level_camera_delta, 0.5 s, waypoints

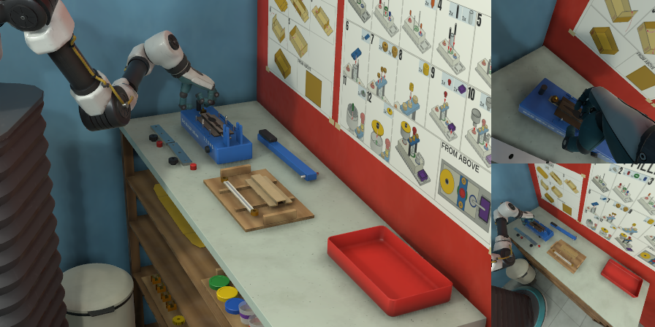R -130 772 2028, -3 100 3, 92 2 39, 20, tips 17 22 106, 17 72 108, 6 44 74, -10 40 66, -22 39 59. Base. Camera 859, 0 42 91, 100 0 0

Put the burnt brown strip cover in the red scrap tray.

R540512492498501493500t500500501i500500500m500500500r500500500l500500500 B500500500
